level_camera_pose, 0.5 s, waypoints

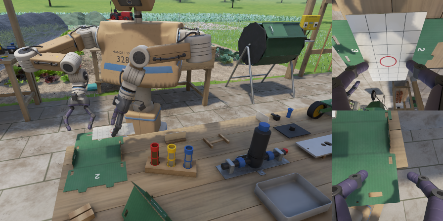R -381 480 749, 8 82 -56, -99 0 -14, 70, tips 0 -44 145, 0 43 145. L -205 429 664, -39 91 -10, 27 1 -96, 65, tips 0 40 142, 0 -41 142. Base. Camera 553, 1 46 89, 100 -1 0
R405620437508582444401500486070t500500500i500500500 L449607416461591490527501404065t500500500i500500500 B500500500

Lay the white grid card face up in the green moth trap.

Ri500501500 L431622412460591490525501403051t500491498i500514498
